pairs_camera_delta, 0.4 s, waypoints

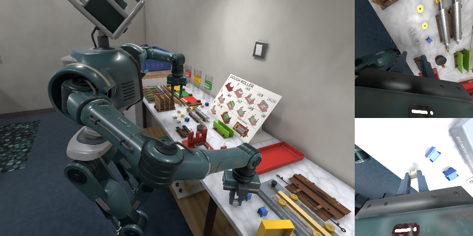R 206 295 675, -3 87 49, 99 9 -10, 18. L -4 -133 1126, -4 88 48, 98 13 -17, 36. Base. Camera 597, 4 -88 -48

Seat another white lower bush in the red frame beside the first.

R: position x=+1 y=-86 z=-38 rotation rx=-0.2 ry=+2.0 rz=+1.5 grip=-18 | L: position x=+0 y=+0 z=+0 | base forward=+0 left=+0 turn_left=+0.0
